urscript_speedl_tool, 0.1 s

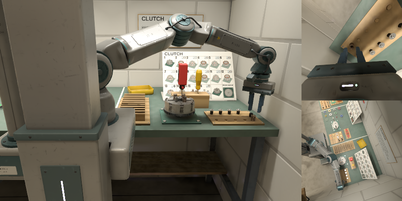R 447 309 850, 0 100 -1, -72 0 69, 26. Base. Camera 1155, 0 31 95, 100 -1 0

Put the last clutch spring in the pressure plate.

speedl(in_tool([0.000, 0.000, 0.000, 0.00, 0.00, 0.00]), a=5)
rq_move(194)
set_base([0.000, 0.000, 0.00])
